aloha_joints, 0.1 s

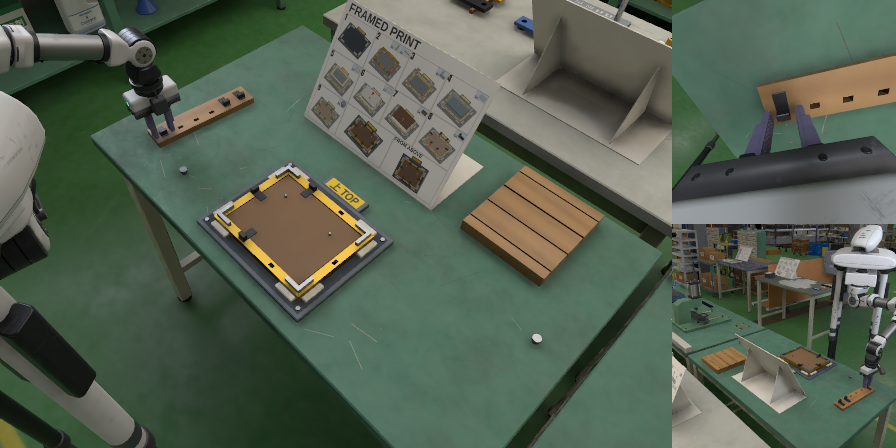R joints -54 101 116 90 77 65 -87, 774 125 34, -1 -1 -100, 83 -56 0, 31. Torso joints 672. Base. Camera -31 -544 931, 58 17 -80, 29 -96 1
[-0.937, 1.760, 2.020, 1.574, 1.350, 1.131, -1.518, 0.28, 0.672, 0.000, 0.000, 0.000]

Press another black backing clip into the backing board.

[-0.936, 1.759, 2.020, 1.574, 1.350, 1.132, -1.517, 0.00, 0.672, 0.000, 0.000, 0.000]
